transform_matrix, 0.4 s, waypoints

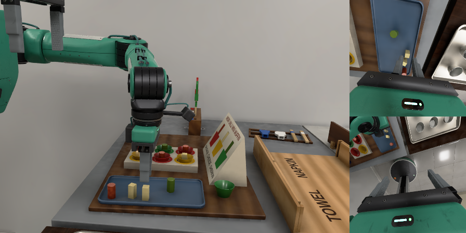R 444 -171 366, 0 0 -100, 0 -100 0, 110. L 619 -63 83, -1 -1 -100, 12 -99 1, 25. Base. Camera 787 -683 386, -16 95 -25, 98 18 4
right matrix: 1.000 -0.001 -0.002 0.444 -0.001 -1.000 0.001 -0.171 -0.002 -0.001 -1.000 0.366; gripper: 0.110
left matrix: 0.993 0.116 -0.005 0.619 0.116 -0.993 -0.006 -0.063 -0.006 0.006 -1.000 0.083; gripper: 0.025
base: 0.000 0.000 0.000

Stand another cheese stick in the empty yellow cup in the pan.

right matrix: 1.000 -0.001 -0.003 0.444 -0.001 -1.000 -0.001 -0.171 -0.003 0.001 -1.000 0.366
left matrix: 0.993 0.116 -0.005 0.619 0.116 -0.993 -0.007 -0.062 -0.006 0.006 -1.000 0.083
